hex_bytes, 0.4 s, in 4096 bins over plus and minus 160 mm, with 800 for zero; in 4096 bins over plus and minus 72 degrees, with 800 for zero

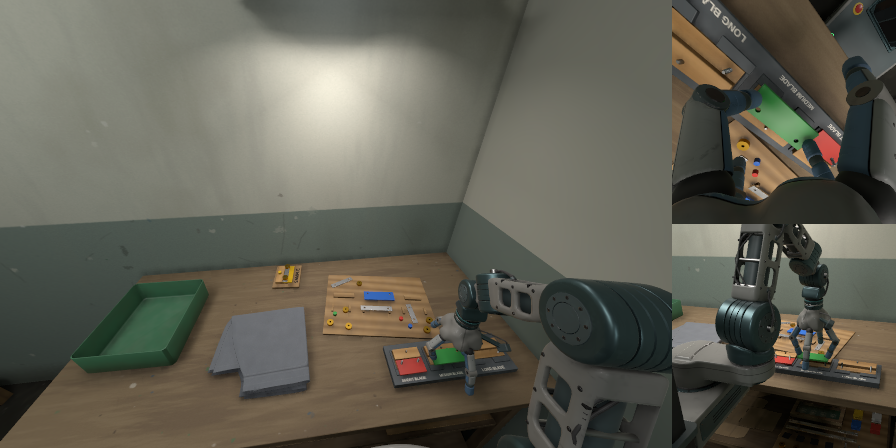R 348 694 379, 0 100 0, -99 0 -11, 80, tips 0 -49 157, 97 0 156, 0 50 157, -97 0 155. Base. Camera 772, 0 52 85, 100 0 0

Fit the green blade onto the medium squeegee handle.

81C7F281D800800800975800800800800800800800800800800800800800800800
